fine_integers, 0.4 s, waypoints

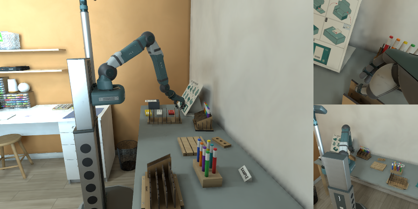R 585 184 113, 11 43 -90, 97 -25 0, 14, tips 16 32 125, 21 61 125, 4 61 125. Base. Camera 110 -1238 534, 19 95 -26, 98 -21 -2
58497,18410,11303,-22258,-17247,-5168,1385,1561,3230,12472,2115,6131,12526,391,6099,12504,0,0,0

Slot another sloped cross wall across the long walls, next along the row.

58425,18333,8942,-22298,-17116,-5291,180,1461,3830,12472,2115,5631,12525,390,5599,12504,13,0,-2
